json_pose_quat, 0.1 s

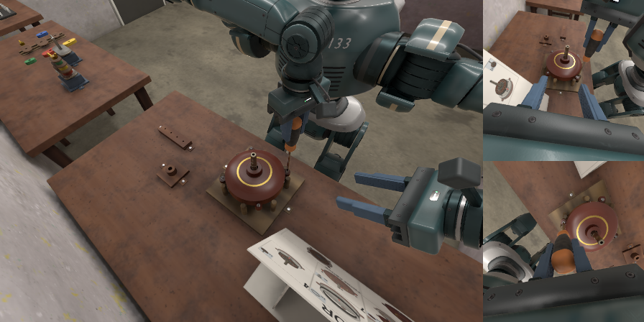R 290 69 243, 0 1 -100, 95 -31 -1, 29. L 369 235 272, -1 -84 -54, -100 6 -7, 54. Base. Camera 604 220 623, -39 -41 -82, -64 77 -8
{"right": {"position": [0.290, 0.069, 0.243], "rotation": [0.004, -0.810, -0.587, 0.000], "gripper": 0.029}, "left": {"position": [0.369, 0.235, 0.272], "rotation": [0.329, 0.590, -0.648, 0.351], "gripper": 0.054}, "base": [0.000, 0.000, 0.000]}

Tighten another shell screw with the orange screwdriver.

{"right": {"position": [0.291, 0.069, 0.240], "rotation": [-0.004, -0.938, -0.347, 0.004], "gripper": 0.000}}
